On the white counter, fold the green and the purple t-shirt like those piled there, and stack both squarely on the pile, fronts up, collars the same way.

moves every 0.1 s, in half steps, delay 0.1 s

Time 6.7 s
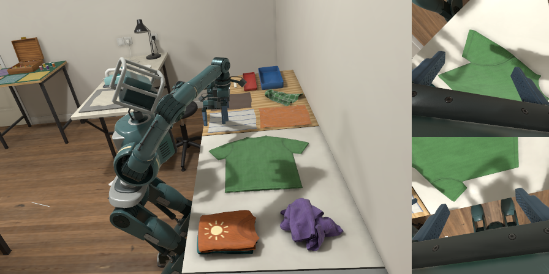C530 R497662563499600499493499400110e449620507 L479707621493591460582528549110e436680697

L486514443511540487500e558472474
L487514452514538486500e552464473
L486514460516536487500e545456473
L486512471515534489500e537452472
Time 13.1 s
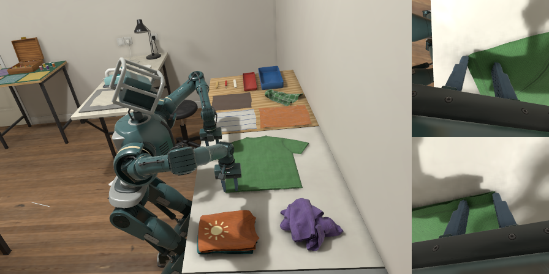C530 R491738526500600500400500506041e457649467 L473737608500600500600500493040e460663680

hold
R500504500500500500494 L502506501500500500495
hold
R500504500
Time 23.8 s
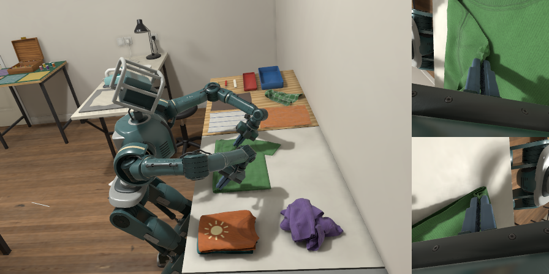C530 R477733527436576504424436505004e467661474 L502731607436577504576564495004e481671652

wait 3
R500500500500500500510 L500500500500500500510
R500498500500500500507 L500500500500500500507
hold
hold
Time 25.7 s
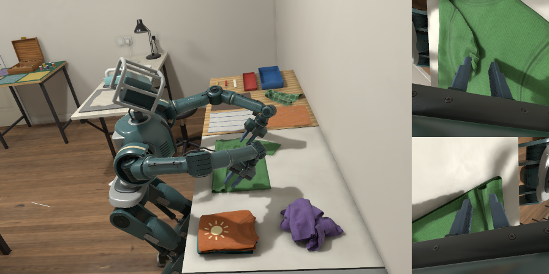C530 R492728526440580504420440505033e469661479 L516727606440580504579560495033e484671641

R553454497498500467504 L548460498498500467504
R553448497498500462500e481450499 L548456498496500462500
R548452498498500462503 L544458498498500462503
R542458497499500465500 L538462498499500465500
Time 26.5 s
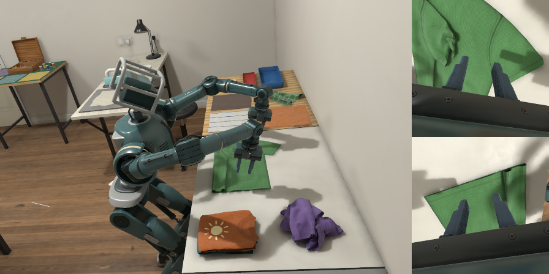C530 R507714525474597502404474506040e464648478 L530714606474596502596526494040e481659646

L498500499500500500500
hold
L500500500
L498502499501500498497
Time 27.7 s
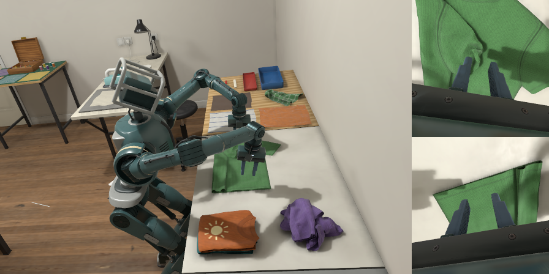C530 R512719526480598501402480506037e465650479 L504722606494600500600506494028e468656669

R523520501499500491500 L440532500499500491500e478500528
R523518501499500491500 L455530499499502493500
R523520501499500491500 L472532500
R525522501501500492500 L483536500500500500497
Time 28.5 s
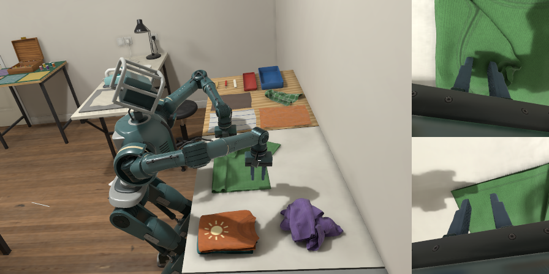C530 R522727526492600501400492506031e468654482 L493735606500600500600500494025e466660673

R522518500499500493500 L522502498
R519514501500500494500 L531500497
R516514502500500494500 L539500498
R514512501500500494497 L544500498e514498482
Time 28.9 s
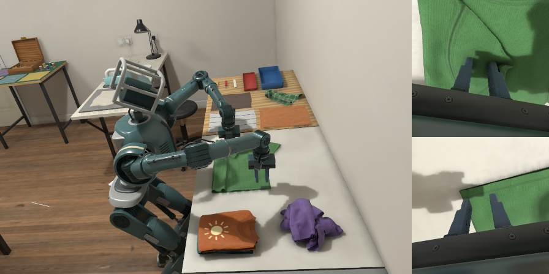C530 R527731526497600500400497506031e469656483 L499735605500600500600500494025e468660671

R513510501500500496500 L550500498e515496478
R509506499 L553500497
R504504500 L553500497
L553500497
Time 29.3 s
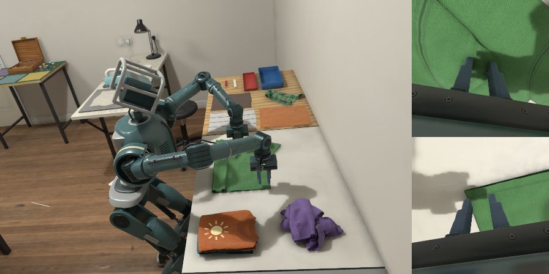C530 R529732526499600500400499506028e470657483 L510735605499600500600501494025e471661667

L553500497501500498500
R500500500 L549500496
L548492498
L548482500
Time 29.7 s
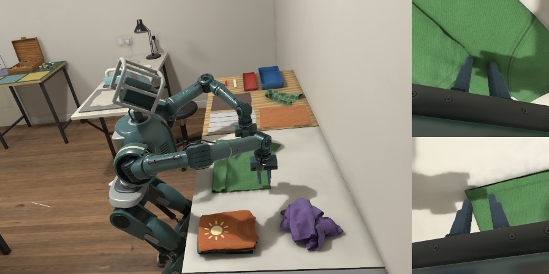C530 R529732526499600500400499506028e470657483 L520734604500600500600500494025e475662662

L549470500e513492473
L551462503e511486472
L549454502
L544454503
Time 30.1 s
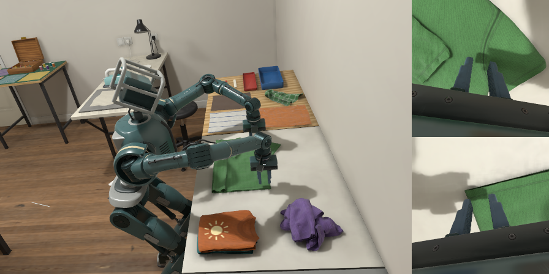C530 R529732526499600500400499506028e470657483 L531727604499600500600501494025e477660656

L538460502
L528472500
L517484500
hold
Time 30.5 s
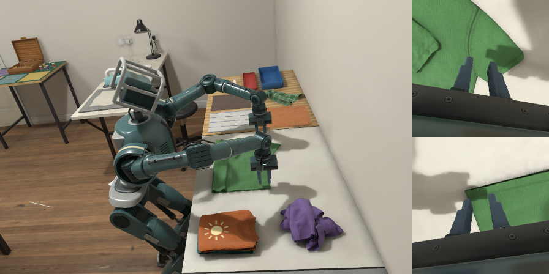C530 R529732526499600500400499506028e470657483 L537720604499600500600500494025e479659652

hold
hold
R501502498 L513508501
R503502499 L530516501500500500503
R503504497 L544524498
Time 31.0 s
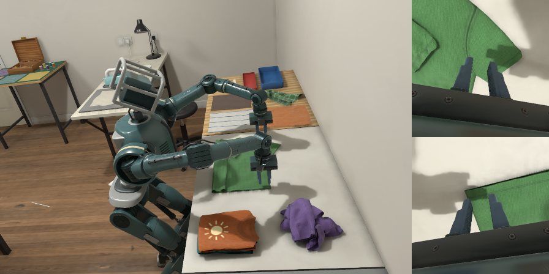C530 R529732526499600500400499506028e470658483 L539721605500600500600500494025e480661650

R503504497 L550526498
R504504495 L552530499501500498500
R503504497501500498503 L550532498
R503504497 L542530497
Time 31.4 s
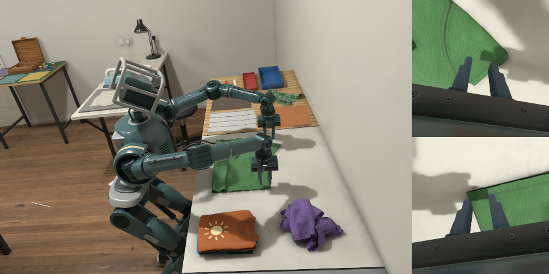C530 R529733525499600500400499506028e470658483 L549727604499600500600500494028e484668640

R503506499 L530526499
R502510501 L519524501
R500512500 L511524500
R501514498e502500505 L504522500
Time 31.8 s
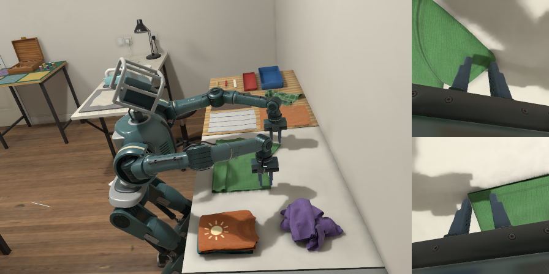C530 R530735525500600501400500506031e471659483 L555733604500600499600500494028e486673634

R500516500 L503520499
R500514500 L502518501e503502493
R500512500 L502514501
hold
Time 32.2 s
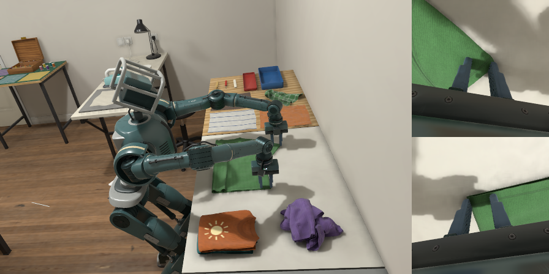C530 R530738525500600501400500506031e471660484 L555737604500600500600500494028e486674632

R500504500499500502497
hold
R500504500500500500490
hold
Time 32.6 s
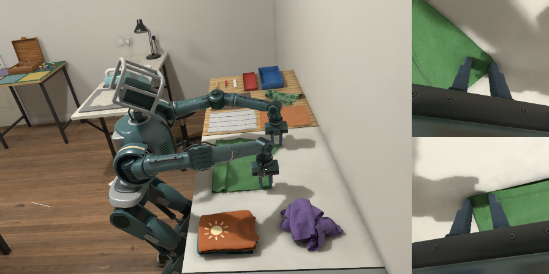C530 R530738525499600500400499506024e471660484 L555737604500600499600500494028e486674632

R503502499500500500509
hold
R500504500
hold
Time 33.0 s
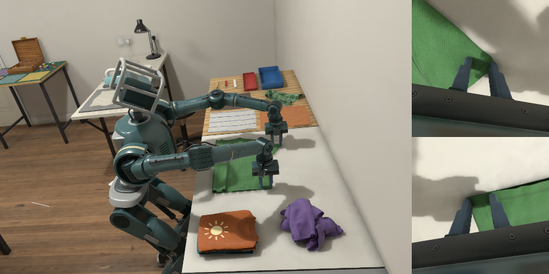C530 R530738525500600500400500506030e471660484 L555737604500600499600500494028e486674632

R500504500500500500495 L500506500500500500497
R500504500
R497504501500500500490 L500506500502500501496
L497506501
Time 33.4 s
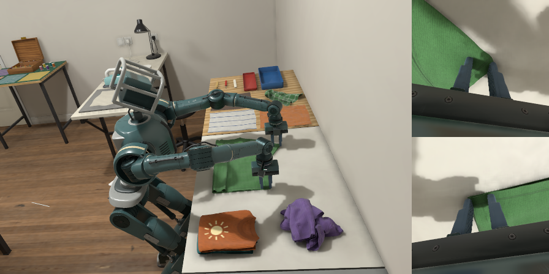C530 R529738525500600500400500506020e471660484 L555737604500600500600500494022e486674632

R498504499500500500497 L496506500500500500496
R496504500 L496506500
R496504500500500500497 L496506500499500502496
R496504500 L495506502
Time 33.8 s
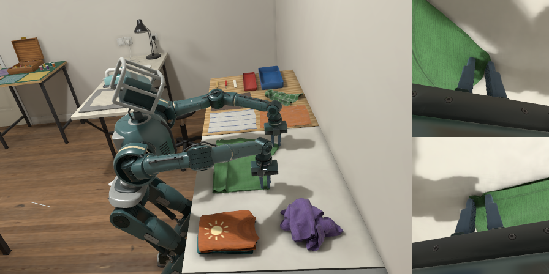C530 R529738525500600500400500506014e471659484 L555737604500600500600500494015e486673634

R496506500500500500497 L493506501500500500496
R494506500 L493506501
R494506500500500500494 L493506501502500501495
R494506500500500500494 L493506501501500503495
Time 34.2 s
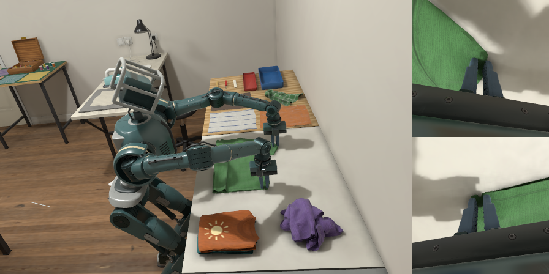C530 R528738525500600500400500506003e470659483 L553737604500600500600500494003e486673636

R494506500 L493506501
hold
hold
hold
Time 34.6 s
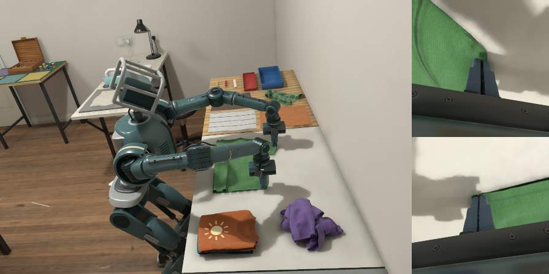C530 R527738525500600500400500506001e470659482 L553737604500600500600500494003e486672636

hold
R498496499 L498498499
R498488499 L498490499
R500484500 L500486500
R500482500500500500514 L499484502
L500490500
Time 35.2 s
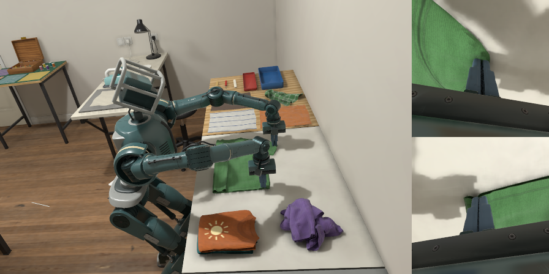C530 R527736525500600500400500506000e469657482 L553735604500600500600500494002e485671637

R503496499500500500525
R504500500 L500500500
R506500500500500500522
R506500500
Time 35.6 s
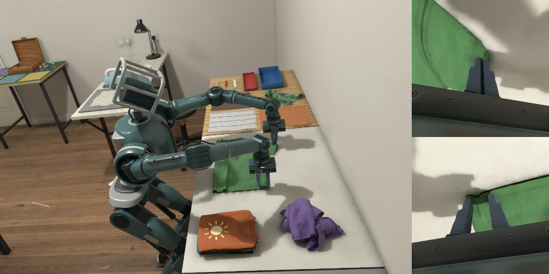C530 R527735525500600500400500506034e470657482 L553734604499600500600501494002e485671637

hold
hold
hold
R500504500
R500510500
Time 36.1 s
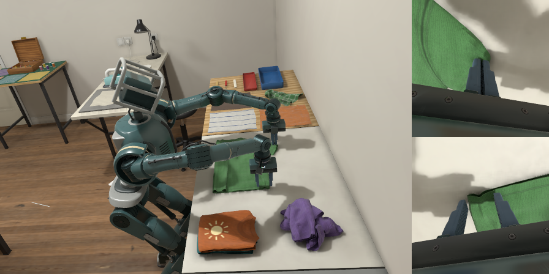C530 R528735525500600500400500506045e470658483 L553734604499600500600501494002e485671637

R498514499
R498516499
R498514499
R498512499
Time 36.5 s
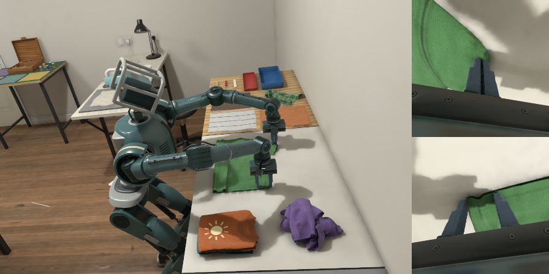C530 R528738525500600500400500506045e470659483 L553734604499600500600501494002e485671637

hold
hold
hold
R498506499500500500494
hold
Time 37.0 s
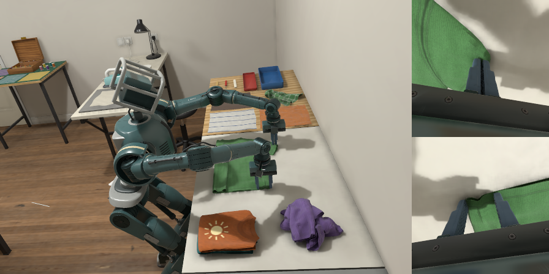C530 R527738525500600500400500506041e470659482 L552734604500600500600500494002e485671637

R501506498500500500490
R501506498
R500506500500500500505
hold
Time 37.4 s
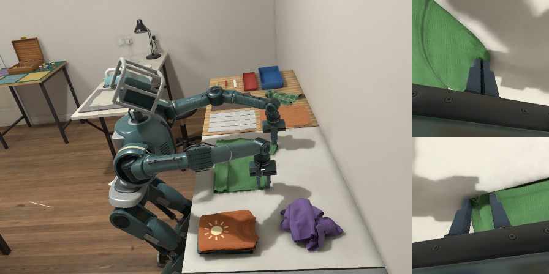C530 R527738525500600500400500506032e470659482 L552734604500600500600500494002e485671637

R498506499
R496506500500500500495
R496506500500500500490
R496504499
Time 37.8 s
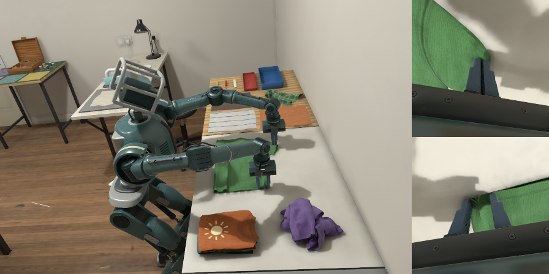C530 R527738525499600500400499506026e470659482 L552734604500600500600500494002e485671637

R499504497500500500497
R496506499
R496506499500500500496
hold
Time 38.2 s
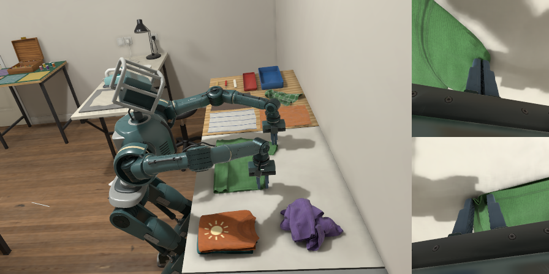C530 R526738525499600500400499506019e470659482 L552734604500600500600500494002e485671637

hold
R499506497498502499496
hold
R498506499500500500500
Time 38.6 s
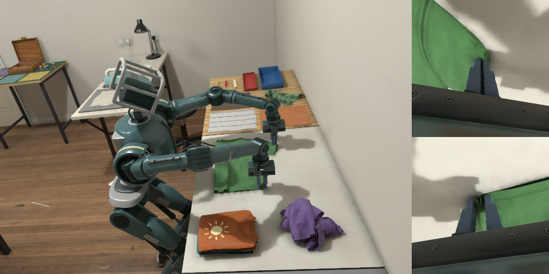C530 R526738525500600500400500507016e470658482 L552734604500600500600500494002e485671637

hold
R499506497500500500496
hold
hold
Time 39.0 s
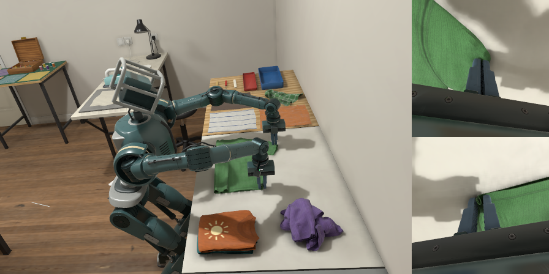C530 R526738525500600500400500506012e470658481 L552734604500600500600500494002e485671637

hold
R501506498500500500494
R501506498500500500494
hold
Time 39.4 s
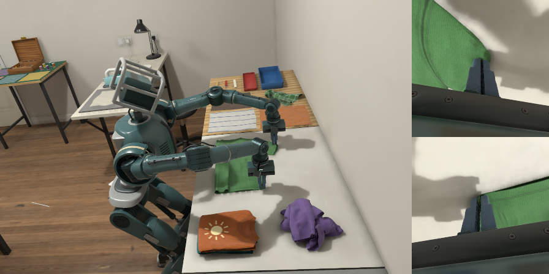C530 R526738525500600500400500506005e470658481 L552734604500600500600500494002e485671637

hold
hold
R501506498500500500490
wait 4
R496498499 L494480500
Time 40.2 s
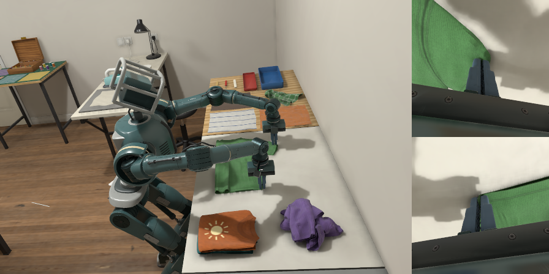C530 R526738525500600500400500506004e470658481 L552734604500600500600500494002e485671637

R494492500 L485460500
R492484499 L476442501
R489478500 L469434503
R489478500 L464436503e480454533
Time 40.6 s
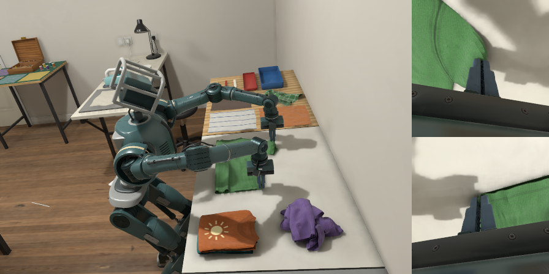C530 R524736525500600500400500506004e468656480 L549725604500600500600500494002e483664642

R489480500 L462444502e479456530
R489486500 L459454501
R489488500 L454462501
R488490502 L447466503
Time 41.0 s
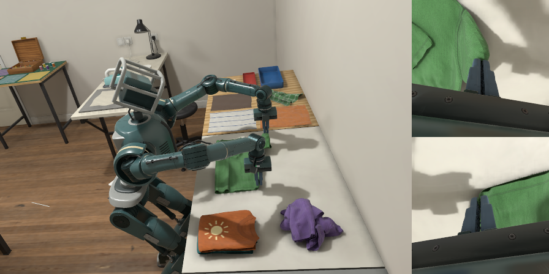C530 R522732525500600500400500506004e467654479 L540713605500600500600500493002e479656650

R487490501 L443468503
R487492501 L438472503
R487494501 L436476503499500502500e469478539
R487496501 L436482503e470480538
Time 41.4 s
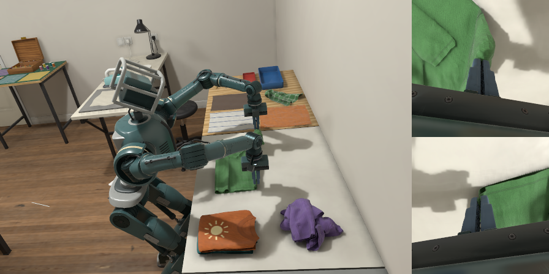C530 R519730526500600500400500506004e465652477 L528707606500600500600500493002e473652659

R487498501 L438490503e473488536
R487500499 L438500503e475494535
R485502500 L438508503499500502500e476498533
R485502500 L436514503e476502533
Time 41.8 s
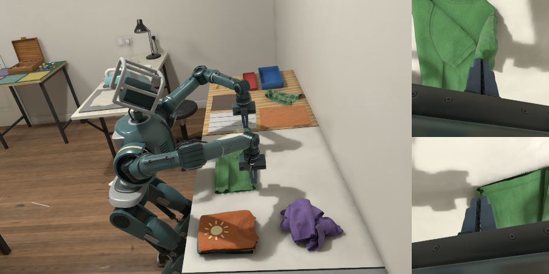C530 R516730526500600500400500506004e464651476 L515705607500600500600500494002e467650666

R485504500 L436522503e477506532
R485506500e494492498 L438528503e480508529
R485506500 L443530503e481506527
R487506501 L447532503
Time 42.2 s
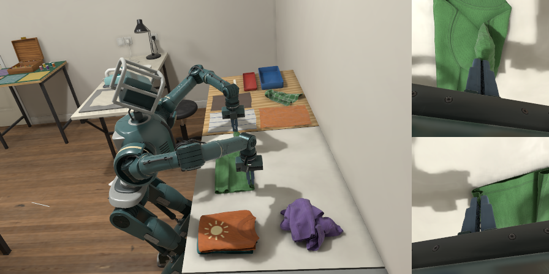C530 R513731526500600500400500506004e463650475 L501710607500600500600500494002e462651673

R489508500 L454532501
R491506501 L461536502
R491506501 L465538501
R492508499 L467542502
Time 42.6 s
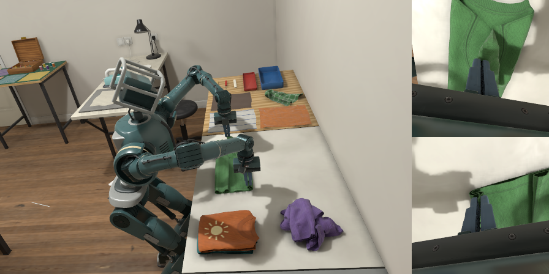C530 R511732526500600500400500506004e463650474 L492717608500600500600500494002e461654676

R492508499 L471546502
R492508499 L474546500
R494508498 L476542501
R494506498 L480534501e501508503
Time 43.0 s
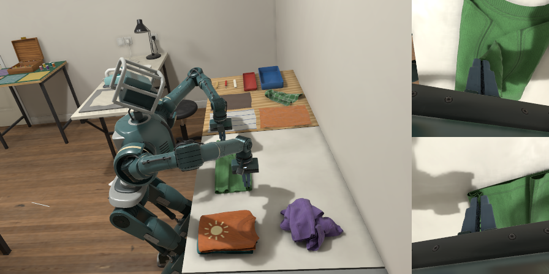C530 R509734526500600500400500506004e462650474 L486727608500600500600500494002e461658678

R496504499 L487528501e502504501
L494514500
L498504499
hold
